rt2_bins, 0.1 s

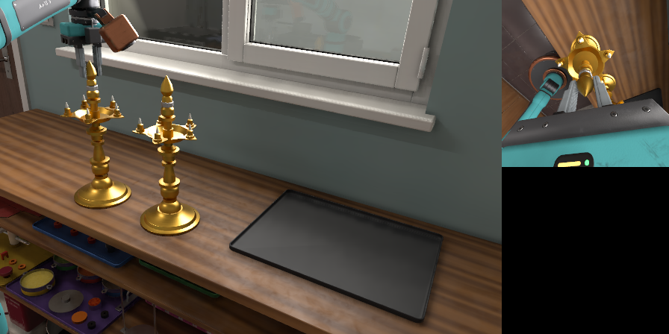R 544 -34 365, 0 0 -100, 80 -60 0, 29. Base. Camera -474 -572 622, 90 9 -42, 13 -99 6

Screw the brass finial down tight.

0 128 129 128 128 128 128 138 128 128 128
